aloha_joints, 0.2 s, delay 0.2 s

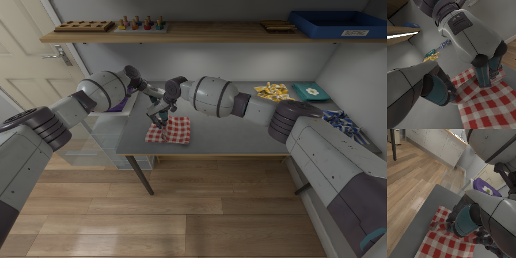R joints 85 15 -83 76 84 -55 -27, 713 175 896, -1 -5 -100, 12 99 -5, 0, tips 20 44 154, 30 60 154, 4 59 153. L joints 82 31 -72 53 116 -70 -81, 832 169 895, -2 -15 -99, -2 99 -15, 0, tips 23 -50 154, 31 -67 156, 5 -62 153. Torso joints 524. Base. Head 0 49. Camera 161 0 1495, 66 0 -75, 0 -100 0
[1.439, 0.546, -1.251, 0.920, 2.032, -1.229, -1.411, 0.00, 0.023, -0.050, 0.154, 0.031, -0.067, 0.156, 0.005, -0.062, 0.153, 1.477, 0.258, -1.442, 1.330, 1.473, -0.967, -0.476, 0.00, 0.020, 0.044, 0.154, 0.030, 0.060, 0.154, 0.004, 0.059, 0.153, 0.524, 0.000, 0.000, 0.000, -0.001, 0.852]

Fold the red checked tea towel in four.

[1.417, 0.541, -1.235, 0.817, 2.042, -1.264, -1.518, 0.00, 0.026, -0.089, 0.134, 0.028, -0.038, 0.142, 0.007, -0.051, 0.147, 1.459, 0.170, -1.466, 1.239, 1.430, -0.945, -0.447, 0.00, 0.027, 0.085, 0.134, 0.028, 0.035, 0.141, 0.007, 0.047, 0.147, 0.523, 0.000, 0.000, 0.000, -0.003, 0.851]
